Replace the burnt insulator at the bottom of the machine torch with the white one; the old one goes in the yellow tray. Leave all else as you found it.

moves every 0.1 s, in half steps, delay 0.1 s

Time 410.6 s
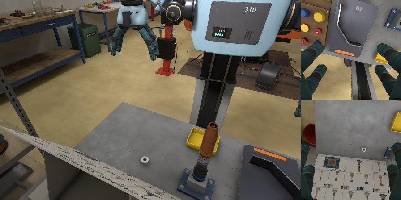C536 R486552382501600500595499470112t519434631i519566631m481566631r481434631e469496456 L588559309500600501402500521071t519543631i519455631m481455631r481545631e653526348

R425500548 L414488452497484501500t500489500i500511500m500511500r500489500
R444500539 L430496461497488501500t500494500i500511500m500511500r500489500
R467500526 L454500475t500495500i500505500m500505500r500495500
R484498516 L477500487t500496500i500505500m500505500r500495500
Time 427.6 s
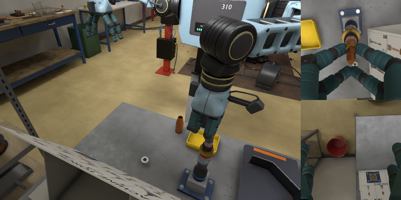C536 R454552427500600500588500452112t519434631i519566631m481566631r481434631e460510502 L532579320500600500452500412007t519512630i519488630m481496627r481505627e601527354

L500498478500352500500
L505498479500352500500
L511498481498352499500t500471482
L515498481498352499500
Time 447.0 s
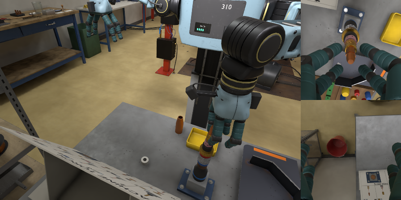C536 R454552427500600500588500452112t519434631i519566631m481566631r481434631e460510502 L541579317500600500521499598023t518520631i519480631m481480631r481520631e609528352

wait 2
Lt500494500i500505500m500505500r500495500
hold
L503500502500498500500t500494500i500505500m500505500r500495500
L503500502500496500500t500496500i500505500m500505500r500495500
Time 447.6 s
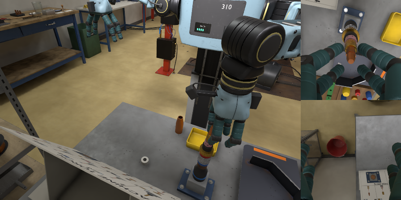C536 R454552427500600500588500452112t519434631i519566631m481566631r481434631e460510502 L541578317500600500521500598015t518515631i519484631m481484631r481516631e609528352

L503500502500490500500t500495497i500507497m500507497r500493497
L504500505500476500500t500488494i500518492m500518492r500483492
L503498509499440502500t500481490i500528484m500526485r500474485
L503498517499400502500t500481490i500529483m500523486r500477486
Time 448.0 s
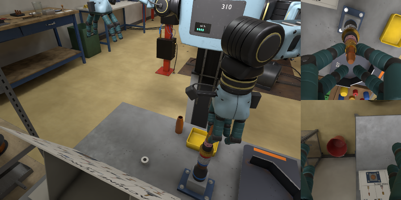C536 R454552427500600500588500452112t519434631i519566631m481566631r481434631e460510502 L541579318500600500513500599010t518513630i519487631m481494628r481506628e610528352

L498498520500370500500t500480490
L494498523500358500500e499490502
L491498520500352500500e492492502
L487498518500352500500e491492503
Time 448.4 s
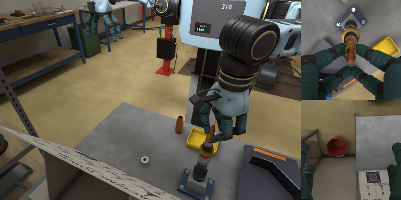C536 R454552427500600500588500452112t519434631i519566631m481566631r481434631e460510502 L540578320500600500456500590008t518512630i519487630m481495627r481505627e610528352

L484498513500350500500
L482498509500350500500
L481498504500350500500
L480498501500350500500
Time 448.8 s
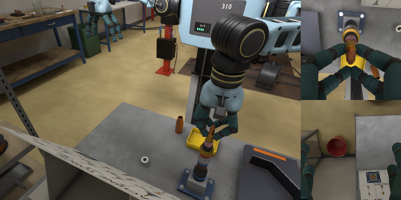C536 R454552427500600500588500452112t519434631i519566631m481566631r481434631e460510502 L537578323500600500404500529008t518512630i519487630m481495627r481505627e608527352

L482498495499350502500
L482498490499350502500
L486498485499350502500
L489498485500352500500
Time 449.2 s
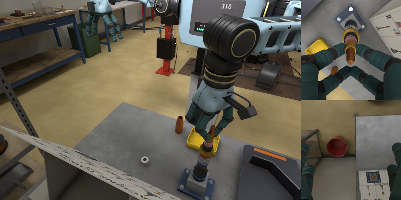C536 R454552427500600500588500452112t519434631i519566631m481566631r481434631e460509502 L534578322500600500414500449008t518512630i519487630m481495627r481505627e604527353

L494498481500352500500
L498498479500352500500
L503498478500350500500
L508498479498350499500
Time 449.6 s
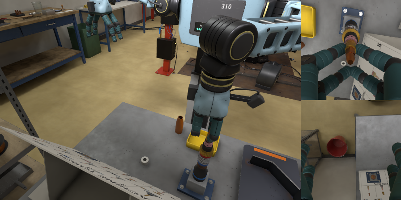C536 R454552427500600500588500452112t519434631i519566631m481566631r481434631e460509502 L532578318500600501490501401008t518512630i519487630m481495627r481505627e599527355

L512498479498350499500
L514498483498356499500
L515498486500376500500
L514498490500404500500
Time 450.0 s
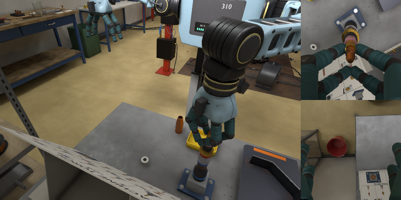C536 R454552427500600500588500452112t519434631i519566631m481566631r481434631e460510502 L533578315500600500558500419008t518512630i519487630m481495627r481505627e598527355

L511494495500440500500
L507490500
L506490502499488502500
hold
